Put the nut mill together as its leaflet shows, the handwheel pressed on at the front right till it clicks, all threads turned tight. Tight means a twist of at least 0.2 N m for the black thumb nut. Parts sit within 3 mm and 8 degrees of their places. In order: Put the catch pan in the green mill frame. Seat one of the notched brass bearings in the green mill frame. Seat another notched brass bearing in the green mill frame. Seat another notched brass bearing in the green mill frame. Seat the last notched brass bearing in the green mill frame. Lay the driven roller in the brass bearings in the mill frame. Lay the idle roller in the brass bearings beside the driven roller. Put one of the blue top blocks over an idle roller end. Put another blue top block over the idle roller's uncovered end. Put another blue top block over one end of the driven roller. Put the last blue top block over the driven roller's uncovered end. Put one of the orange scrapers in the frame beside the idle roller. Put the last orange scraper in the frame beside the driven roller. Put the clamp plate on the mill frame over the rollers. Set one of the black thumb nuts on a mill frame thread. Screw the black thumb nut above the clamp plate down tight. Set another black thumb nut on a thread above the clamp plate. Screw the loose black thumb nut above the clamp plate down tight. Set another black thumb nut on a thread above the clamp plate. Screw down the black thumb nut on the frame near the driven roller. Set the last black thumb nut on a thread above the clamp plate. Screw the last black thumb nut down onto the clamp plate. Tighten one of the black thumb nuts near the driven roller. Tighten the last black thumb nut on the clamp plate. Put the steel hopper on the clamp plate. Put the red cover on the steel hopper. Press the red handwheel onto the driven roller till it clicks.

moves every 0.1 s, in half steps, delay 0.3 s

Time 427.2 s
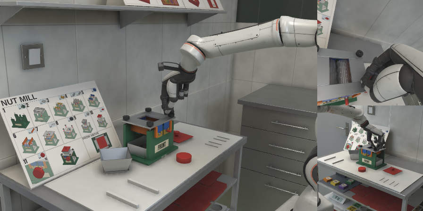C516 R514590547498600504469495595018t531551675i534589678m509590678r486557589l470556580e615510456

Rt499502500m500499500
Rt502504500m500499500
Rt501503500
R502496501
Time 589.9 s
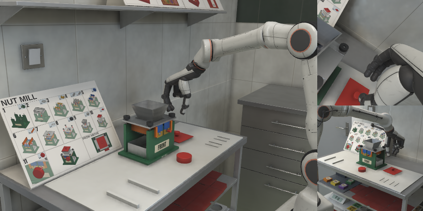C516 R522602580498600501424498565040t522534677i534595678m509595678r486557594l469555585e605515478

R501518498t500508498i500497499m500498499r500500498l500501498
Rt500502500i500501500m500500501r500501500l500500501
R501498496t500503500i500499500m500498500l500500501
Rt500507499i499497500m500496499r500501498l500500498
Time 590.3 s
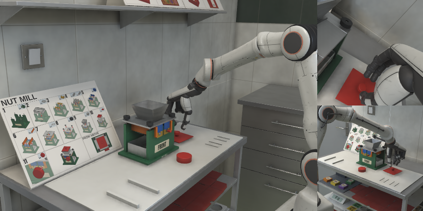C516 R523616582498600501424498565036t522536677i534593678m509594678r486557594l470555584e604517481

R501506498t500500501i500501501m500501500r500500501l501500500
R501518498503500499500i500502500l500500501
R501528498m500503501r500499502l500500502
R501532498502500501500t500498500
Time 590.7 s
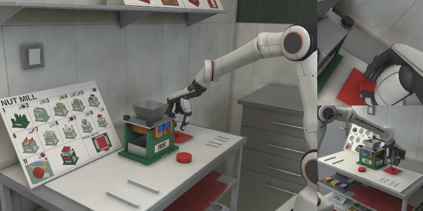C516 R523616582498600501424497565026t522543675i533591678m509591677r486558592l470556583e604517480

R501526498
hold
hold
hold
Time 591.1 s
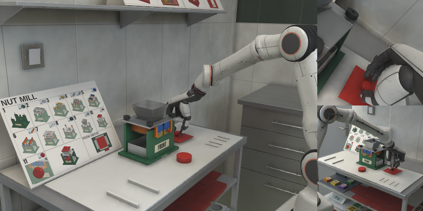C516 R523623582498600502424497565033t521539677i533594678m509594678r486557594l470556585e602518482

R503498499
Rt500505500i500496500m500495500
hold
Rt500505500i500496500m500495500
Rt500504500i500496500m500495500
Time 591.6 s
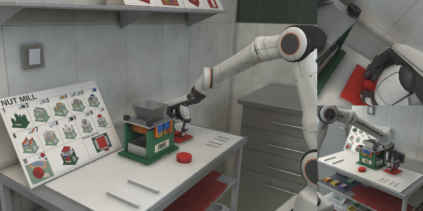C516 R523623582498600502424497565033t521539677i533594678m509594678r486557594l470556585e602517482

Rt500504500i500496500m500495500
Rt500504500i500496500m500495500
Rt500499500i500496500m500500499
Ri500496500m500500499
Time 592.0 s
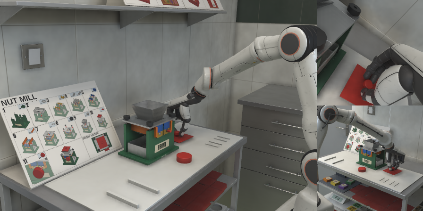C516 R523623582498600502424497565021t522545677i533588678m509587678r486557594l470556585e602517482

Ri500498500
Rt500509498i500499499m500495499r500500498l501500499
Rt501515496i499496498m500492497r500500496l501500496
Rt501515496i499495498r500500496
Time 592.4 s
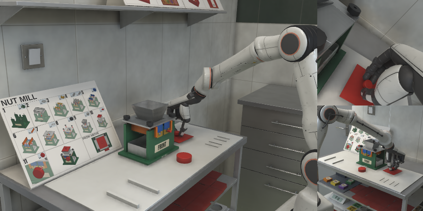C516 R523623582498600502424497565020t521544677i534584678m509586678r486557594l470556585e602517482

R501484498r500500496l501501496
R501460498i499495498m499492497r500500496l501501496
R503426499t501514496i499494498r500500496
R503396499t501516496m499491497r500501496l500501497
R501380496500498500500t501518495i499493498r500501496l500501497
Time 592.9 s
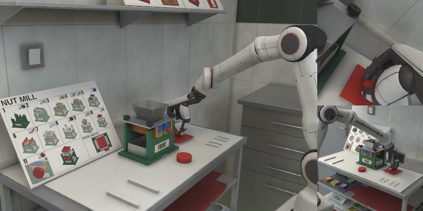C516 R523622582498600502424497565016t522547676i534584677m509585678r486557589l470556580e603517481

R496372492m500490496r499501496l500501497
R490372481r499501496l500501497
R480378467498498499500l500501497
R465390449498496499500r500502498
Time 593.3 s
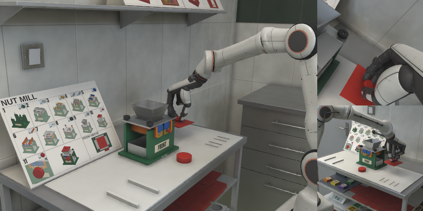C516 R523600581497600503424496565015t522548676i534584677m509585678r487557584l470558576e607514475

R449410428498496499500
R438434412498496499500
R431456403m499489495r499502499l500501499
R428476399500496500500
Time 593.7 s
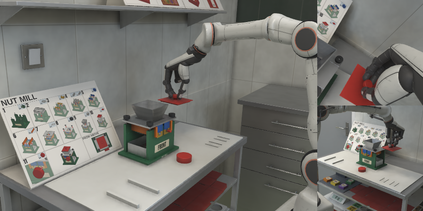C516 R517575573498600503423496564015t522548676i534583677m509585678r486559581l469559573e608513469

R428490399498496499500
R440506414497496501500
R459522443
R480524472
